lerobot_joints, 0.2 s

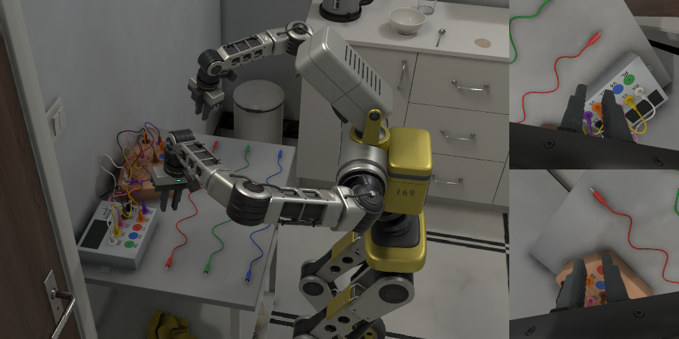R joints 113 41 -109 85 95 -84 -12, 543 -259 173, 19 -12 -97, -78 58 -23, 21. L joints 113 29 -109 82 99 -82 -8, 543 162 173, 19 10 -98, 83 51 22, 21. Torso joints 362. Base. Camera 135 1433 1436, 11 -75 -65, -99 -15 1
{"right_j1.pos": 112.6, "right_j2.pos": 41.4, "right_j3.pos": -109.2, "right_j4.pos": 84.7, "right_j5.pos": 94.5, "right_j6.pos": -84.0, "right_j7.pos": -12.2, "right_grip.pos": 19, "left_j1.pos": 112.8, "left_j2.pos": 28.6, "left_j3.pos": -109.3, "left_j4.pos": 82.4, "left_j5.pos": 98.5, "left_j6.pos": -82.3, "left_j7.pos": -7.7, "left_grip.pos": 19, "t1.pos": 362.0, "forward.pos": 0.0, "left.pos": 0.0, "turn_left.pos": 0.0}

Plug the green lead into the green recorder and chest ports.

{"right_j1.pos": 114.4, "right_j2.pos": 42.2, "right_j3.pos": -111.0, "right_j4.pos": 90.4, "right_j5.pos": 93.2, "right_j6.pos": -90.7, "right_j7.pos": -13.7, "right_grip.pos": 19, "left_j1.pos": 114.3, "left_j2.pos": 28.8, "left_j3.pos": -110.8, "left_j4.pos": 86.8, "left_j5.pos": 98.4, "left_j6.pos": -88.6, "left_j7.pos": -10.2, "left_grip.pos": 19, "t1.pos": 362.0, "forward.pos": 0.0, "left.pos": 0.1, "turn_left.pos": 0.0}
